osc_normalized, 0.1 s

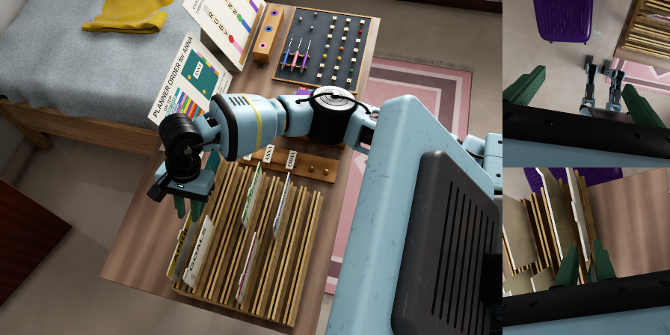R 645 -83 196, -1 40 -92, 100 1 0, 22. L 370 224 389, 0 0 -100, 0 -100 0, 110. Base. Camera 356 151 1036, 20 -40 -89, -95 -29 -9

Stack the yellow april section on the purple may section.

[0.000, 0.000, 0.000, 0.000, 0.000, 0.000, 0.60, 0.000, 0.000, 0.000, 0.000, 0.000, 0.000, -1.00, 0.000, 0.000, 0.000]
